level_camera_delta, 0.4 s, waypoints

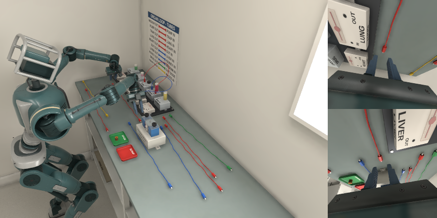R -136 906 1339, 21 89 -40, 89 -1 46, 28. L -374 908 1793, -20 89 40, -88 1 -47, 28. Base. Camera 973, 1 55 83, 100 -2 0

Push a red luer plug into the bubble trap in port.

R499555495499500501500 L498554500501502501500 B500500500
